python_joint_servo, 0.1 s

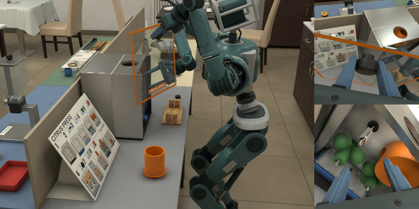R joints 123 -11 -106 110 -122 92 65, 418 110 1032, 90 1 -44, 39 -50 77, 58. L joints 150 75 -82 91 -65 105 3, 343 388 1325, 66 -36 -67, -48 -88 -1, 35. Torso joints 329. Base. Camera 160 1814 1685, 12 -90 -41, -99 -13 -1
right.servo_j([2.146, -0.198, -1.842, 1.921, -2.124, 1.610, 1.135])
right.gripper.move(0.058)
left.servo_j([2.622, 1.315, -1.438, 1.592, -1.126, 1.837, 0.060])
left.gripper.move(0.035)
torso.move(0.329)
base.move(0.000, 0.000, 0.000)

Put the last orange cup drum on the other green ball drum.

right.servo_j([2.217, -0.130, -1.741, 2.013, -2.041, 1.670, 1.113])
left.servo_j([2.624, 1.314, -1.436, 1.592, -1.126, 1.836, 0.062])
left.gripper.move(0.000)
